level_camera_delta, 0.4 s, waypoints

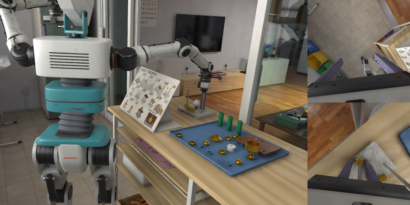R 342 529 1562, 0 100 0, -25 0 -97, 44. L -596 185 1632, 0 100 0, 100 0 4, 128. Base. Camera 567, 1 32 95, 100 -5 0

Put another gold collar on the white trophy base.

R502484496 L500500500 B500500500
